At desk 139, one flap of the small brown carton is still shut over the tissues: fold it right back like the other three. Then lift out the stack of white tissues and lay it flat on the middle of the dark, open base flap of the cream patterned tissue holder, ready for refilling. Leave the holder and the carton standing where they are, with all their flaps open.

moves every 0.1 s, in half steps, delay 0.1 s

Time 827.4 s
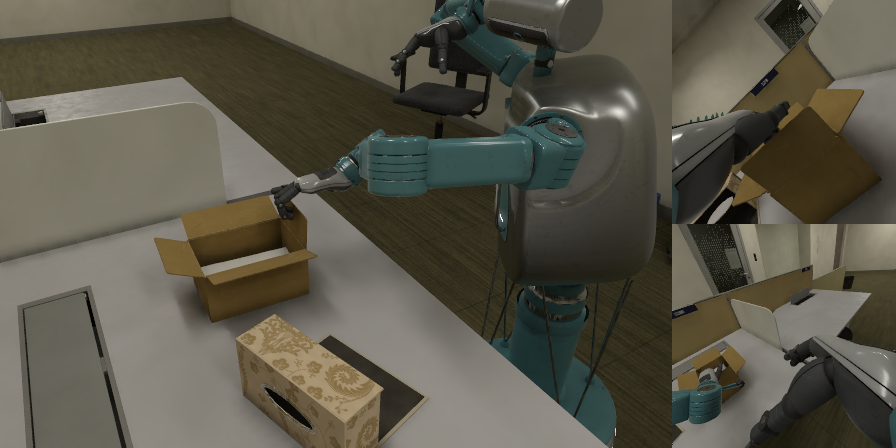C531 R547580548464568436420513558096t515488623i521606624m504606625e579568632 L482642487461590481581543540000t564404580i523431599m505429605e524585439

L542528520e489480545
L533530516e491494539
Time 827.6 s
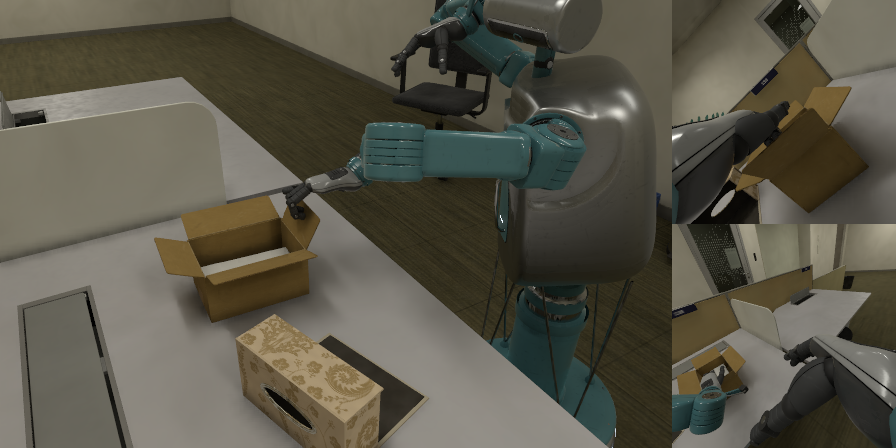C531 R546580549464568436420513558096t515488623i521606624m504606625e579568632 L488646490461590481581543540000t564404580i523431599m505429605e522583444

L524528512
L515520508
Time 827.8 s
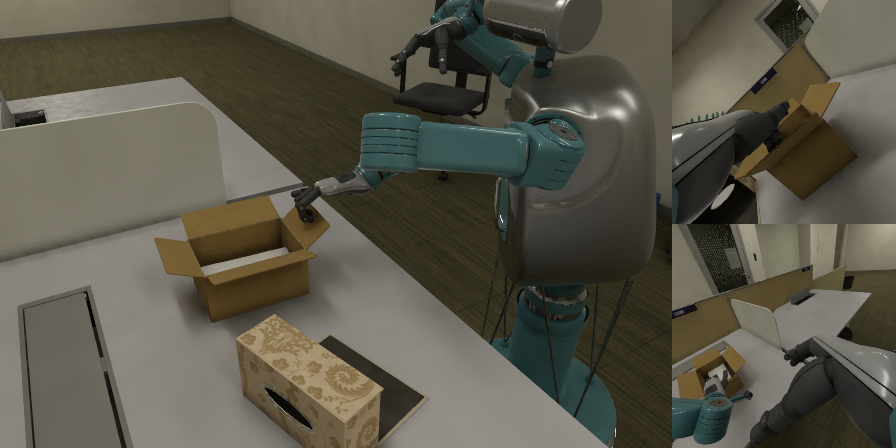C531 R547580549464568436420513558096t515488623i521606624m504606625e579568632 L491648491462590481581543540000t564404580i523431599m505429605e521583447

L507510504
L502504500
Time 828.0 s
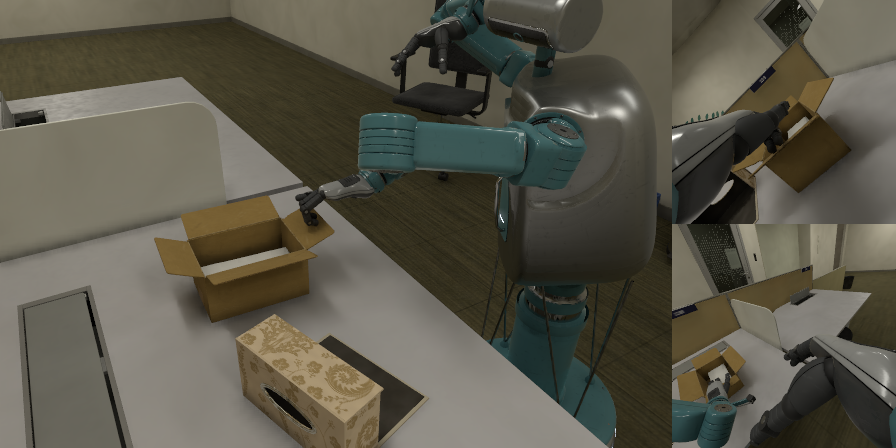C531 R546580549464568436420513558096t515488623i521606624m504606625e579568632 L492650492462590481581543540000t564404580i523431599m505429605e521584448

hold
hold
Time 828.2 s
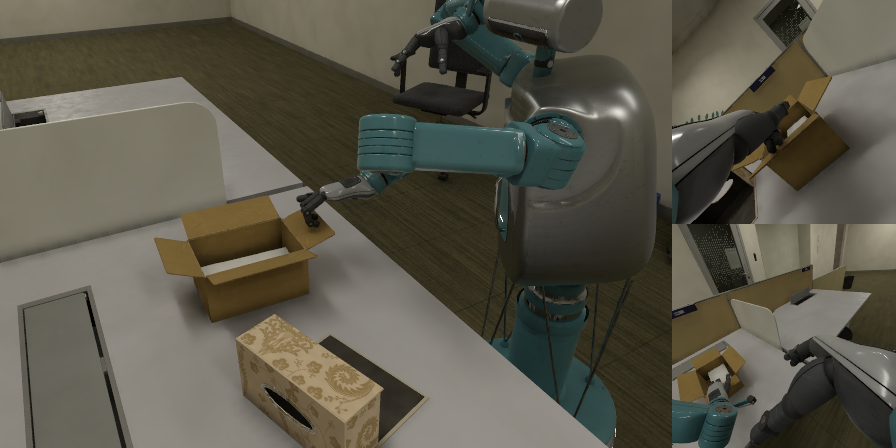C531 R546580549464568436420513558096t515488623i521606624m504606625e579568632 L492650492462590481581543540000t564404580i523431599m505429605e521584448

L500492500502494500500e500492502
L500484500505488503500e501486515
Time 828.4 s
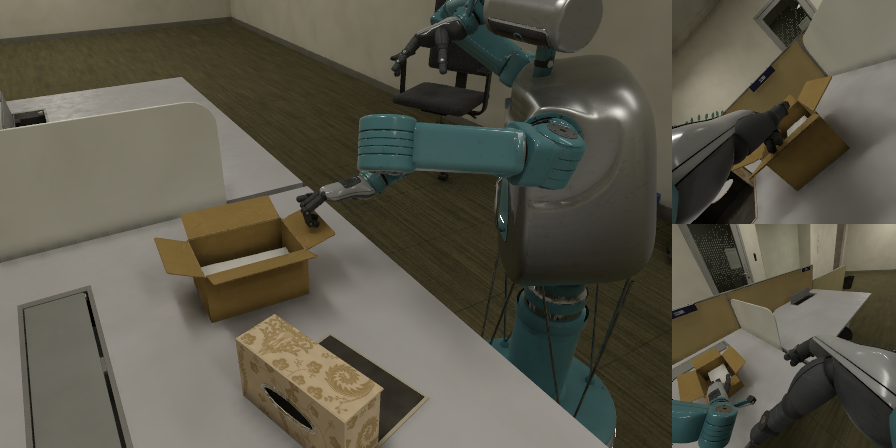C531 R546580549464568436420513558096t515488623i521606624m504606625e579568632 L492650492462591481581542542000t564404580i523431599m505429605e521584448

L498474501511478505500e503472523
L496466499513470505500e506458528
